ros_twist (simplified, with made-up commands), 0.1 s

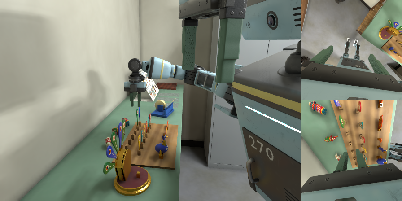R 385 -646 200, 2 6 -100, -93 36 0, 26. L 365 94 486, 0 0 -100, 0 -100 0, 110. Base. Camera 503 379 525, -18 -94 -28, -98 20 -1

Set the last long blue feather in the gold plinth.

right_twist: {linear: {x: -0.059, y: -0.221, z: -0.050}, angular: {x: -0.23, y: 0.06, z: 0.00}}
right_gripper: {position: 0.026}
left_twist: {linear: {x: 0.000, y: 0.000, z: 0.000}, angular: {x: 0.00, y: 0.00, z: 0.00}}
left_gripper: {position: 0.110}
cmd_vel: {linear: {x: 0.000, y: 0.000}, angular: {z: 0.00}}
